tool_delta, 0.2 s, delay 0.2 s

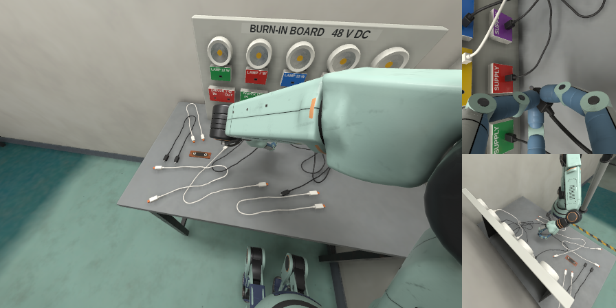R 144 403 374, 61 65 45, -53 76 -38, 6, tips 0 -8 142, 12 3 143, -12 3 144. Base. Head 10 54. Camera 1324, 0 80 59, 100 0 0

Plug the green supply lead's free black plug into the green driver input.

R428483462500465469494t500505497i483495490m517495490 B500500500
